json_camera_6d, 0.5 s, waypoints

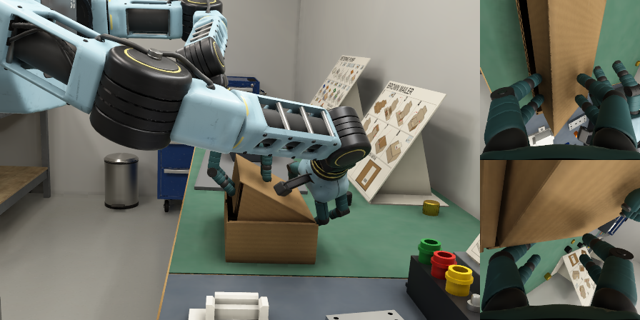R 131 68 922, -6 45 89, -44 -81 39, 65, tips 18 -41 132, 19 41 131, -19 40 131, -19 -40 131. L 14 34 916, 36 90 22, 93 -36 -5, 50, tips 19 32 131, 19 -34 131, -19 -34 131, -19 33 131. Base. Camera 357, 4 -97 -22
{"right": {"position": [0.131, 0.068, 0.922], "rotation": [-0.899, 0.365, -0.243, -0.435, -0.812, 0.388], "gripper": 0.065, "thumb": [0.018, -0.041, 0.132], "index": [0.019, 0.041, 0.131], "middle": [-0.019, 0.040, 0.131], "ring": [-0.019, -0.040, 0.131]}, "left": {"position": [0.014, 0.034, 0.916], "rotation": [-0.038, -0.226, 0.973, 0.931, -0.362, -0.048], "gripper": 0.050, "thumb": [0.019, 0.032, 0.131], "index": [0.019, -0.034, 0.131], "middle": [-0.019, -0.034, 0.131], "ring": [-0.019, 0.033, 0.131]}, "base": [0.000, 0.000, 0.000]}

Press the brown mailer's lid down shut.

{"right": {"position": [0.131, 0.068, 0.922], "rotation": [-0.899, 0.363, -0.243, -0.433, -0.813, 0.388], "gripper": 0.065, "thumb": [0.018, -0.040, 0.131], "index": [0.019, 0.041, 0.131], "middle": [-0.019, 0.040, 0.131], "ring": [-0.019, -0.041, 0.131]}, "left": {"position": [0.006, 0.050, 0.919], "rotation": [-0.037, -0.226, 0.973, 0.870, -0.486, -0.080], "gripper": 0.047, "thumb": [0.019, 0.032, 0.131], "index": [0.019, -0.031, 0.131], "middle": [-0.019, -0.030, 0.131], "ring": [-0.019, 0.033, 0.131]}, "base": [0.000, 0.000, 0.000]}
